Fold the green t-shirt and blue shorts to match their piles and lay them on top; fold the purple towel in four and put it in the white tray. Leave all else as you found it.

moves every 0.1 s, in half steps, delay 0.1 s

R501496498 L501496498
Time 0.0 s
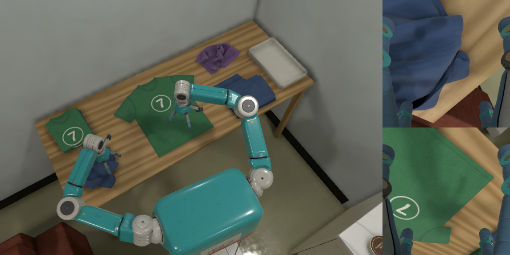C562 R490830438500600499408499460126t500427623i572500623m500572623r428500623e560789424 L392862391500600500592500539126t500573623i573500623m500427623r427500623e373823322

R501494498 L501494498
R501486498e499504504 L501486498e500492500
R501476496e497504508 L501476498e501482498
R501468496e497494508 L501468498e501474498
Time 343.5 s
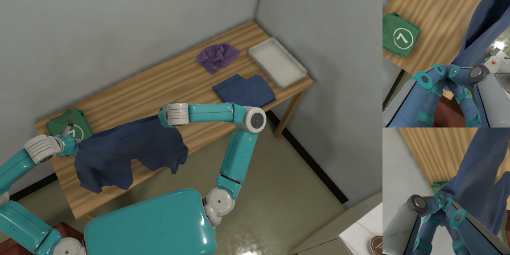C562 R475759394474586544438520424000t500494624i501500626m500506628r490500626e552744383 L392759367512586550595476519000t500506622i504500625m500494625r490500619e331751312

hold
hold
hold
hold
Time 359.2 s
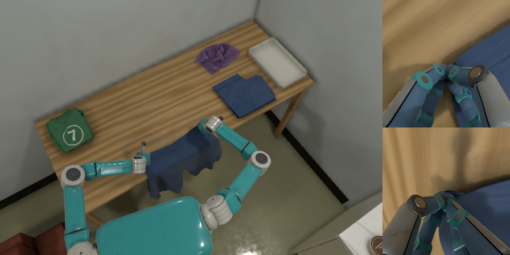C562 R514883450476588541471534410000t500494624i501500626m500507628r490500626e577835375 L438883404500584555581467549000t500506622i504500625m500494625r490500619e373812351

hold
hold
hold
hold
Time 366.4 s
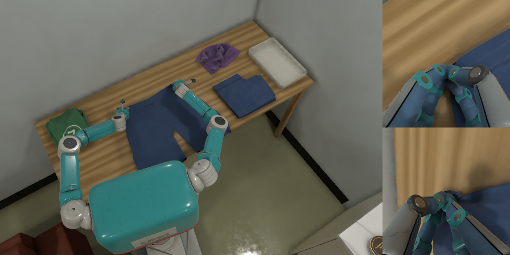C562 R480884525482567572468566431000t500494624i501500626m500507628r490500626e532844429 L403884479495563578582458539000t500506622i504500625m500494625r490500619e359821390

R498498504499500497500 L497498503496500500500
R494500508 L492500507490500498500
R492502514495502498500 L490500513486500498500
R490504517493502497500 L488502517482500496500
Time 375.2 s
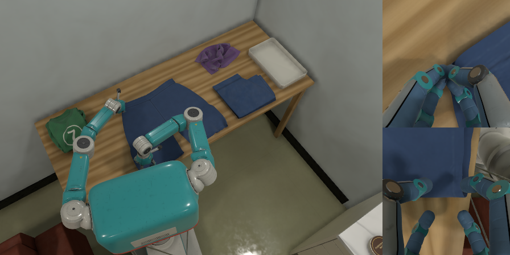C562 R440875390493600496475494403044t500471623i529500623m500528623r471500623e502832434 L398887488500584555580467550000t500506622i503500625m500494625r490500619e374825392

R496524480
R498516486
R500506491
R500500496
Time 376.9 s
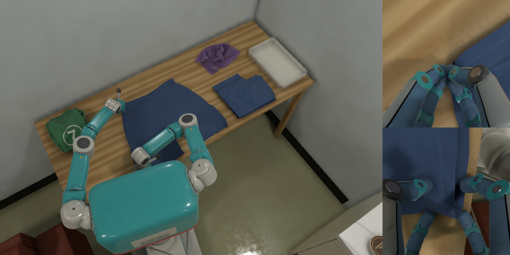C562 R437891385496600497475496403044t500471623i529500623m500528623r471500623e496842430 L398887488500584555580467550000t500506622i503500625m500494625r490500619e374825392

hold
Rt500504500i496500500m500496500r504500500
Rt500505500i495500500m500495500r505500500
Rm500495500r505500500
Rt500504500i496500500m500495500r505500500
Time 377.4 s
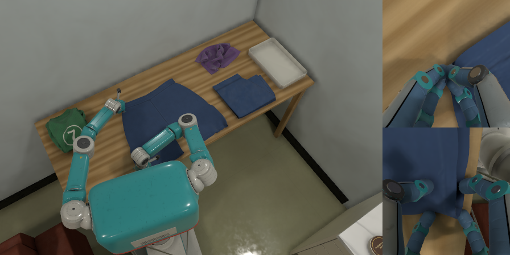C562 R437891385496600498475497403039t500473623i526500623m500526623r473500623e496842430 L398887488500584555580467550000t500506622i503500625m500494625r490500619e375825392

Rt500504500i496500500m500495500r505500500
Rt500504500i496500500m500495500r505500500
Rt500504501i496500501m500494500r506500500
Rt500504501i496500501m500494500r506500500
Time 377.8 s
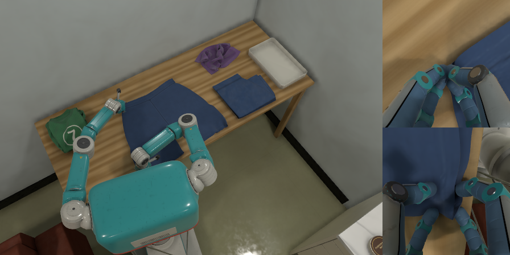C562 R437891385496600498475497403030t500477623i522500623m500520623r479500623e496842430 L398887488500584555580467550000t500506622i503500625m500494625r490500619e375825392

Rt500499500i495500500m500494499r506500499
Ri494500500m500494500r506500500
Ri494500500m500494500r506500500
Ri495500500m500494500r506500500
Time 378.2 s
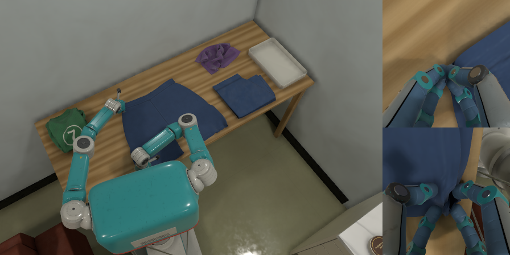C562 R437891385496600498475497403023t500478623i517500623m500515623r484500624e496842430 L398887488500584555580467550000t500506622i503500625m500494625r490500619e375825392

Ri494500500m500492499r507500499
Ri494500500m500492499r503500499
Ri494500500m500491498r502500499
Ri494500500m500495498
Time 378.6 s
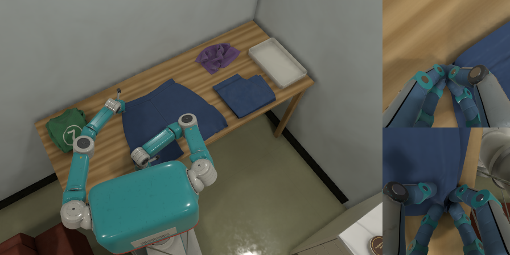C562 R437891385495600497475496403022t500477623i512500624m500512626r487500624e496842430 L398887488500584555580467550000t500506622i503500625m500494625r490500619e375825392

Ri493500499
Rt500506498i489500494m500485492r511500494
Rt500519491i473500479m500467476r529500480
Rt500529481i463500460m500456456r540500462
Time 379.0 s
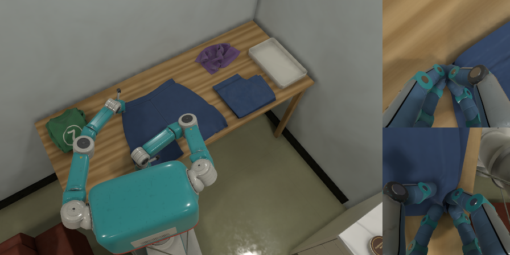C562 R437891385495600497475496403019t500478623i507500624m500511625r488500624e496842430 L398887488500584555580467550000t500506622i503500625m500494625r490500619e374825392

Rt500528479i461500454m500456449r541500456
Rt500525481i461500455m500456450r541500457
Rt500524482
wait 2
R502502501
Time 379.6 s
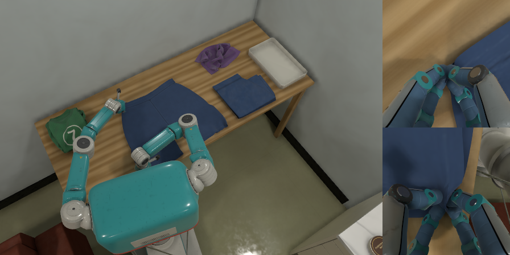C562 R437891385495600497476496403008t500486619i505500622m500507624r491500622e496842430 L398887488500584555580467550000t500506622i503500625m500494625r490500619e374825392

hold
hold
R504504502
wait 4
R504504502
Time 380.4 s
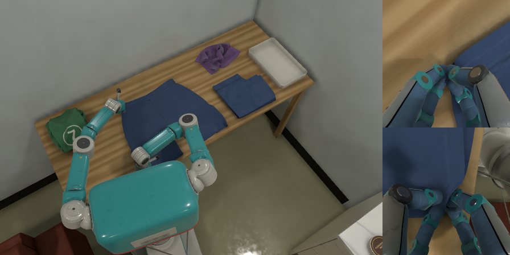C562 R437891385495600497476496403008t500486619i505500622m500507624r491500622e496842430 L398887488500584555580467550000t500506622i503500625m500494625r490500619e374825392

hold
hold
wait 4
R504498500 L500494500
R504490500 L500490500
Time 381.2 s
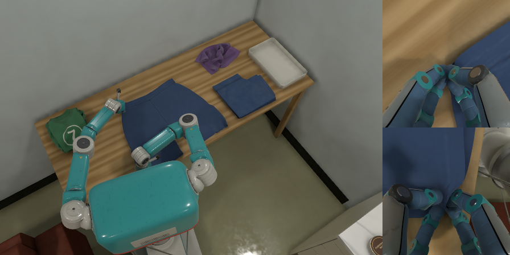C562 R437891386495600497475496403008t500486619i505500622m500507624r491500622e497842430 L398887488500584555580467550000t500506622i503500625m500494625r490500619e374825392

R504478500500500500500 L500484500502500501500
R503468499499500502500 L501480498
R504460502 L503476499504500502500
R507454503498500504500 L504474500
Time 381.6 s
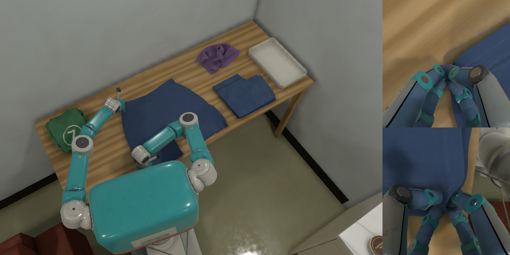C562 R438887386495600497475496403007t500486619i505500622m500507624r491500622e497840431 L398884488500583556581467549000t500506622i503500625m500494625r490500619e373824392

R509448504 L505468502504500502500
R513444506498500504500 L507464503504498502500
R515442507498500504500 L509466504505498502500
R515448507 L509470504505500502500
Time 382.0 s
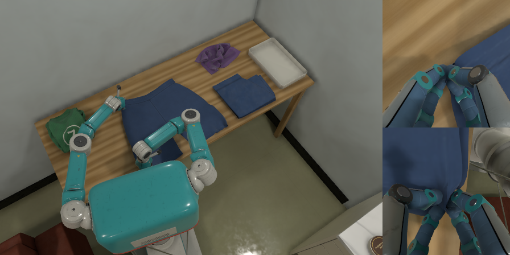C562 R439877387492600496476494403007t500486619i505500622m500507624r491500622e499834433 L399878489499582558581467549000t500506622i503500625m500494625r490500619e372820392

R510468502497500501500 L505478502
R503486499
R501496498500500500500
hold
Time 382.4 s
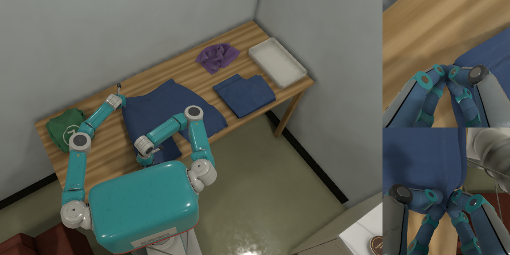C562 R441870388491599494476492403007t500486619i505500622m500507624r491500622e502830435 L400874490498580559581466548000t500506622i503500625m500494625r490500619e373818392

hold
hold
hold
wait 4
R504490500 L502494501502500501500
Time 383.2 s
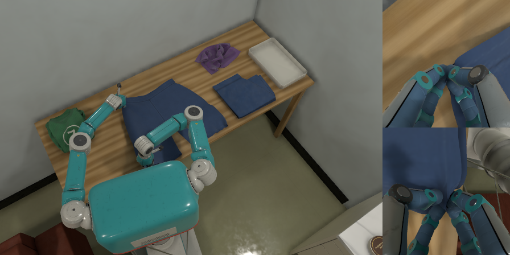C562 R441870388491599495476493403007t500486619i505500622m500507624r491500622e502830435 L400874490498580559581466548000t500506622i503500625m500494625r490500619e373818392

R509478504499500502500 L505488502
R517466510 L509480504504498502500
R523456512499500502500 L511476505503498503500
R528450515498500504500 L513474506503500503500
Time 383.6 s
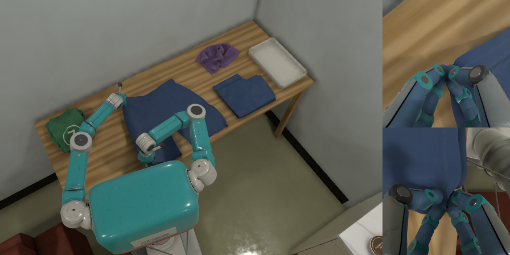C562 R444865390490599494476492403007t500486619i505500622m500507624r491500622e504828435 L401872491497579561581466548000t500506622i503500625m500494625r490500619e374817393

R533450519498500504500 L516476507505500502500
R535452520497500503500 L517476510505498502500
R537454521497500503500 L517474510505498502500
R539456522498500504500 L519476511508500501500
